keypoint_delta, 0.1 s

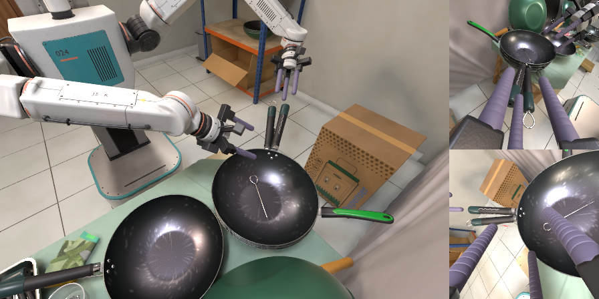R 56 443 432, 72 66 23, 35 -7 -93, 92. L 215 404 656, -21 49 -85, -91 -41 -1, 50. Camera 668, -1 73 68, 100 1 0

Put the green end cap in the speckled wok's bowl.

R523531528503477516515481521 L529517540491472495481491493
